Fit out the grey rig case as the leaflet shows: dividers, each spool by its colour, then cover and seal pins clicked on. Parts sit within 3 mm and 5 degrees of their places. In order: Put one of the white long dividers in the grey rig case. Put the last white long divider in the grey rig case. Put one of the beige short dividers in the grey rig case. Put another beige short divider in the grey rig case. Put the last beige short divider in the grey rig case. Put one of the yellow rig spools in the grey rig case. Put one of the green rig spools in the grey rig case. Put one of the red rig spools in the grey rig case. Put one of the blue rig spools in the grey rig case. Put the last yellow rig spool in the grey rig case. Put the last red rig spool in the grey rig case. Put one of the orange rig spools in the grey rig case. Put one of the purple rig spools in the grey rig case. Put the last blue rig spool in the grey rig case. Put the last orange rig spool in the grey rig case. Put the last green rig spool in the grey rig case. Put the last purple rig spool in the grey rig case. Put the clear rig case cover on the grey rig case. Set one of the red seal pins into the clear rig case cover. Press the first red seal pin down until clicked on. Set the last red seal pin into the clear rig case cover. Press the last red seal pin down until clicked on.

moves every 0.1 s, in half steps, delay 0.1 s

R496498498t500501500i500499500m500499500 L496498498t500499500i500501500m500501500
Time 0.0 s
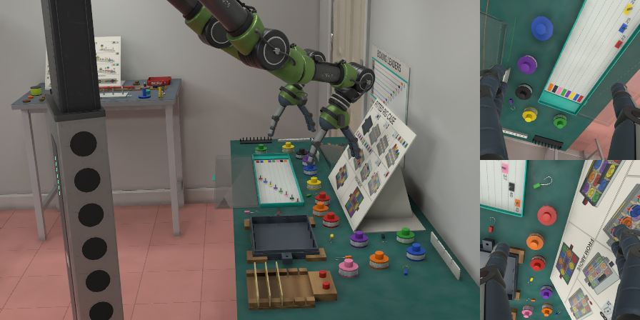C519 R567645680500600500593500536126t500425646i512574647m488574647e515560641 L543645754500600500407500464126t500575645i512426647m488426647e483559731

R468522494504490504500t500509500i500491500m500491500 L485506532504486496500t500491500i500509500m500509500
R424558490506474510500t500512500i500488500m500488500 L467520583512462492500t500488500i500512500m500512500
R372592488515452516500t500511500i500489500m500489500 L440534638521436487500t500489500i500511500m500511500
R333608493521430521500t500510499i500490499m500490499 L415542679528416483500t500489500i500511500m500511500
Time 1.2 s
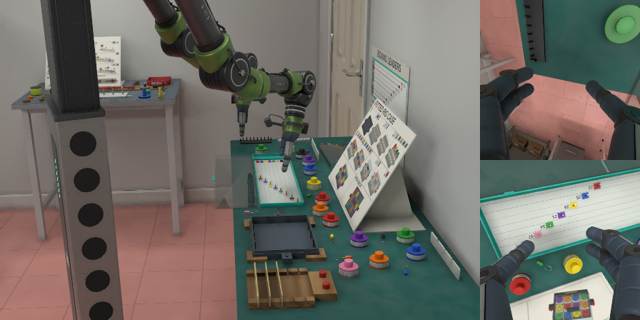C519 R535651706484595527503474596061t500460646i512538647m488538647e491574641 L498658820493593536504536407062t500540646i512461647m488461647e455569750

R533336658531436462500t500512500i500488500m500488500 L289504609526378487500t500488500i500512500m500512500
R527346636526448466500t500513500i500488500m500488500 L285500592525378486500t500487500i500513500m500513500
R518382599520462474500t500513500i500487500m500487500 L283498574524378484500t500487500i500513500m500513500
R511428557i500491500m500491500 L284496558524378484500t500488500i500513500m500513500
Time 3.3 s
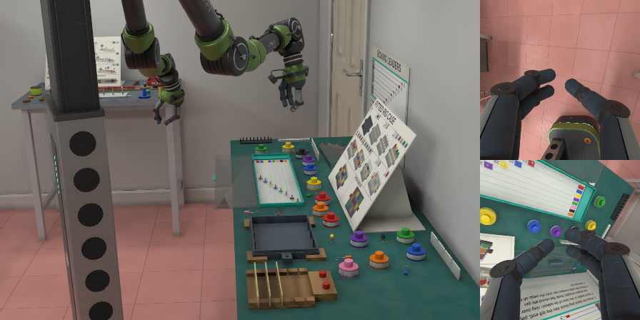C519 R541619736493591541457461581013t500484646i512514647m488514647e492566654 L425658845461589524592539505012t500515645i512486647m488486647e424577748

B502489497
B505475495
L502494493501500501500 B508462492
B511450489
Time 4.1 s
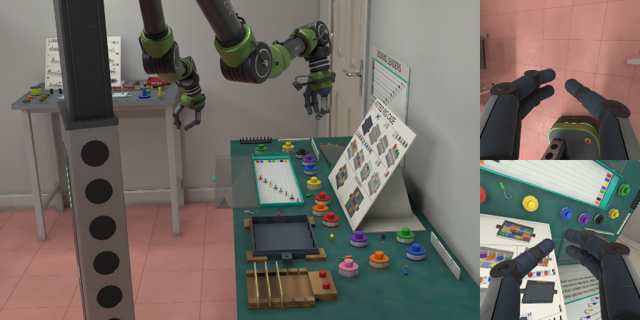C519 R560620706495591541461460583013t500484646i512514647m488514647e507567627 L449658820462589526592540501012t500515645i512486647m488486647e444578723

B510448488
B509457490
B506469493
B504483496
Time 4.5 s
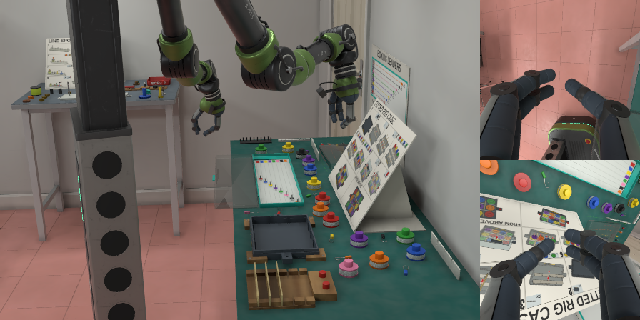C519 R574619682497591541463460584013t500484646i512514647m488514647e518566605 L467658800463589527592540498012t500515645i512486647m488486647e458577704

hold
hold
hold
hold
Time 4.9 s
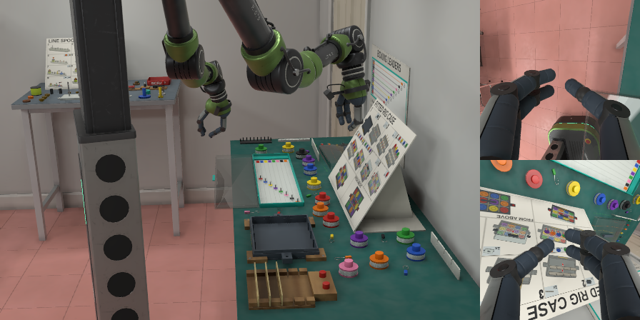C519 R577619678497591541464460585013t500484646i512514647m488514647e520566601 L471658796463589528592540497012t500515645i512486647m488486647e461577700

hold
hold
hold
hold
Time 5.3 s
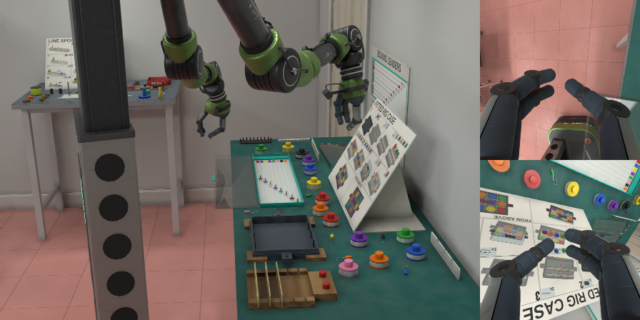C519 R576619678497591541464461585013t500484646i512514647m488514647e520566601 L470658797463589528592539497012t500515645i512486647m488486647e461577699

hold
hold
hold
hold
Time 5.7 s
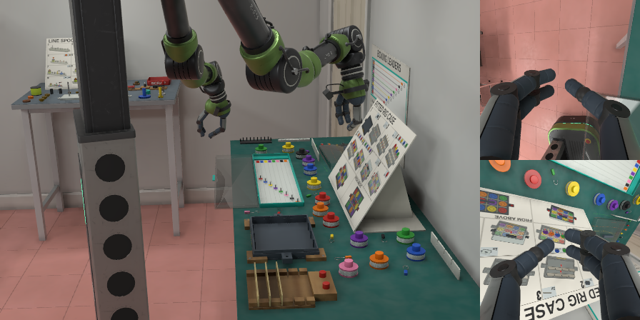C519 R576620679497591541464461585013t500484646i512514647m488514647e520566601 L470658797463589527592539497012t500515645i512486647m488486647e461577700

hold
R503504470498492494500
R508512445492482488500
R516524409487470479500
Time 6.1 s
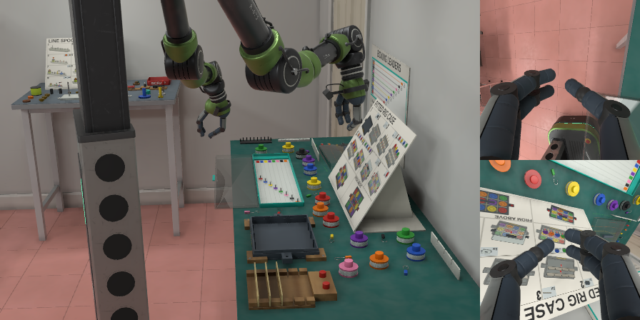C519 R577620678497591541463461584013t500484646i512514647m488514647e520567600 L470658797463589528592540497012t500515645i512486647m488486647e461577699

R520530381483462472500
R526538357480454465500
R527540346478450463500
R528542339477448462500
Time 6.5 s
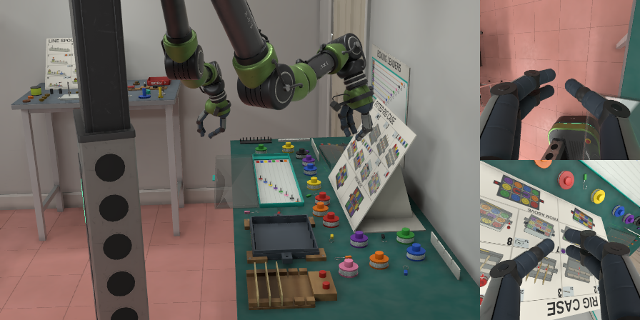C519 R580624662502594533443474578013t500484646i512514647m488514647e514575589 L470658797463589527592539497012t500515645i512486647m488486647e461577700

R530544340477450462500
R536548348475450463500
R544554360477452467500
R550560376478456472500
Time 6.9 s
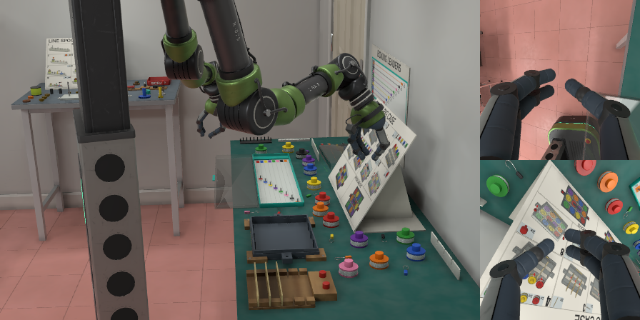C519 R585631636514596524420496560013t500484646i512514647m488514647e503583572 L470658797463589528592539497012t500515645i512486647m488486647e461577700

R556564389477460475500
R566572396476462479500
R576578398474462480500
R585586400473462481500
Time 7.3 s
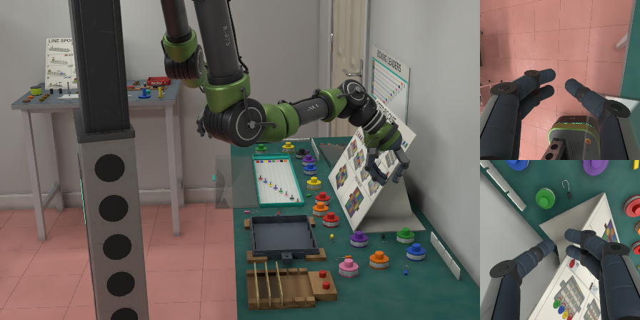C519 R595641618523596516409515539013t500484646i512514647m488514647e498585563 L470658797463589528592539497012t500515645i512486647m488486647e461577700

R590592402473462481500
R591592406474462483500
R586588413474464486500
R574574429479470489500
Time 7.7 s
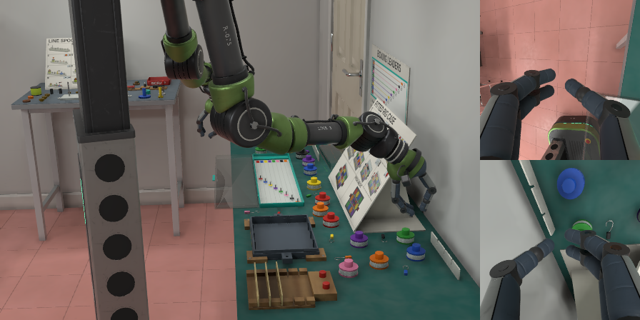C519 R609656602529595506405528516013t500484646i512514647m488514647e502585562 L470658797463589528592539497012t500515645i512486647m488486647e461577700

R557556444484478490500
R536534465
hold
R505506493499498499500
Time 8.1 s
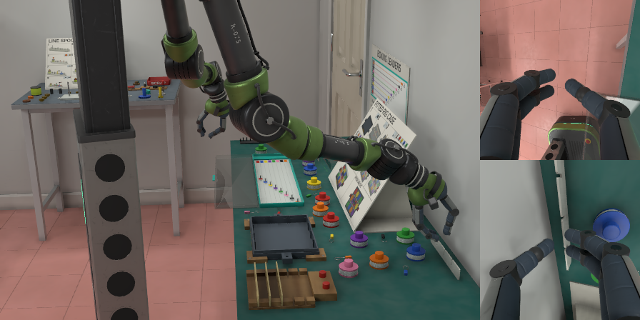C519 R620666592534594501406534499013t500484646i512514647m488514647e511582563 L470658797463589528592540497012t500515645i512486647m488486647e461577700

hold
hold
hold
R499514499
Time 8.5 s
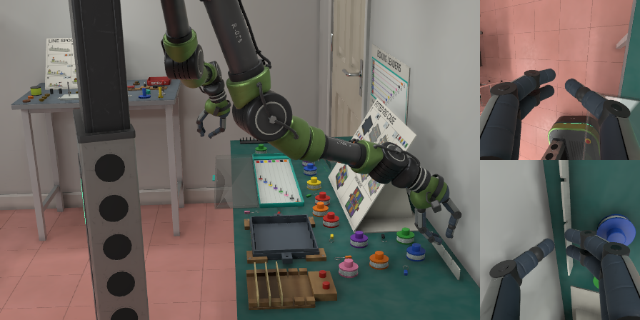C519 R620667592534594501406534498013t500484646i512514647m488514647e512582564 L470658797463589527592539497012t500515645i512486647m488486647e461577700

R499532499
R499544499
R497544497
R497532497500498500500
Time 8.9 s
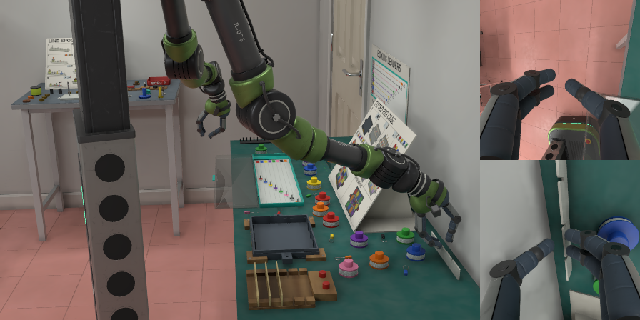C519 R620671592534594501406534498013t500484646i512514647m488514647e514581565 L470658797463589528592539497012t500515645i512486647m488486647e461577700

hold
hold
Rt500505500i500496500m500496500
R499498499t500506500i500495500m500495500
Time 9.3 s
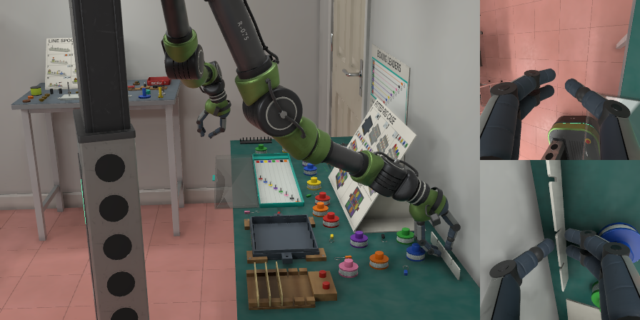C519 R620675592534594501406534497013t500484646i512514647m488514647e517580565 L470658797463589528592539497012t500515645i512486647m488486647e461577700

Ri500495500m500495500
Rt500506500i500495500m500495500
Rt500506500i500495500m500495500
Rt500503500i500494500m500494500
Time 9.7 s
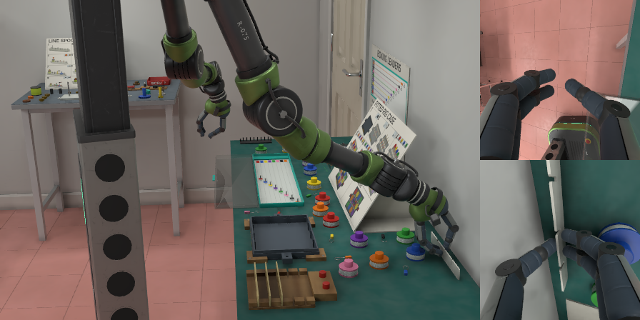C519 R620675592534594501406534497003t500490646i512510647m488510647e517580566 L470658797463589527592539497012t500515645i512486647m488486647e461577700

R499500499t500505497i500496498m500496498
Rt500511493i500492495m500492495
Rt500516491i500489494m500489494
Rt500514493
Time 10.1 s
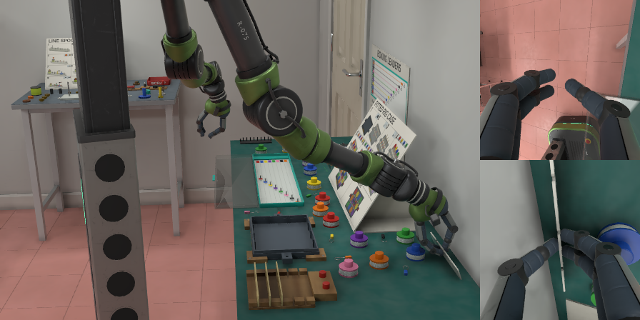C519 R620675592534594501406534497000t500492645i512508647m488508647e517580566 L470658797463589528592539497012t500515645i512486647m488486647e461577700

Ri500488495
hold
hold
R492476499
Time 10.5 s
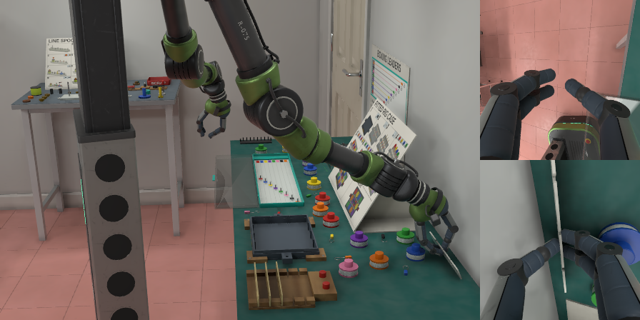C519 R620675592534594501406534497000t500493644i512508646m488508646e517580566 L470658797463589528592539497012t500515645i512486647m488486647e461577700

R479456503500500503500
R448436514
R412430524500502506500
R379430532
